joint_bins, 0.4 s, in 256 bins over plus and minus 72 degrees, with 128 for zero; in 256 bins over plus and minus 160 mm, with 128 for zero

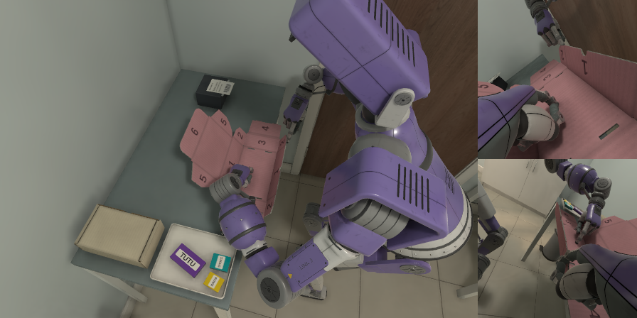R joints -6 46 21 123 85 -74 -68, 281 -281 764, 2 5 -100, 29 96 5, 0, tips 33 78 94, 29 110 121, 5 40 64, -10 38 59. L joints 49 28 -42 104 65 -69 -48, 394 4 733, 0 -10 -99, -1 99 -10, 0, tips 33 -78 95, 29 -110 121, 6 -40 64, -10 -37 58. Torso joints 390. Base. Camera 236 501 1670, 18 -53 -83, -95 -32 -1

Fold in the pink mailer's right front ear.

150 134 112 122 127 127 137 0 128 128 128 128 128 128 128 128 128 128 128 128 128 128 128 128 128 128 128 0 128 128 128 128 128 128 128 128 128 128 128 128 128 128 128 128
